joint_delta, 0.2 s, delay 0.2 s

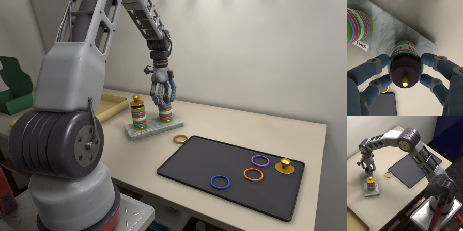R joints -15 39 93 0 49 16, 864 158 121, -1 0 -100, 100 -2 -1, 45, tips 19 -30 146, 18 31 146, -18 30 146, -18 -29 146. Torso joints 406. Base. Camera 60 -411 524, 75 49 -44, 52 -85 -7

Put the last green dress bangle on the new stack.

R500502502500496500502t500499500i500501500m500501500r500499500 B500500500
